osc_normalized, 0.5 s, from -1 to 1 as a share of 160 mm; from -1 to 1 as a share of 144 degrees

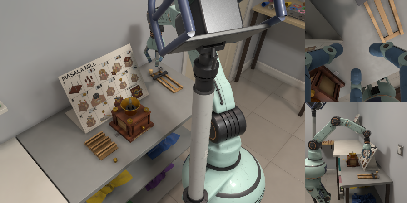R 544 -211 190, -1 -1 -100, -91 -42 1, 44, tips 0 -30 147, 26 15 147, -26 15 147. Base. Camera -315 669 1049, 51 -52 -68, -70 -72 2

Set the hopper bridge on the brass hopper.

[0.213, -0.491, -0.394, 0.000, -0.002, -0.130, 0.38, 0.000, 0.000, 0.000, 0.000, 0.000, 0.000, 0.000, 0.000, 0.000, 0.000, 0.000, 0.000]
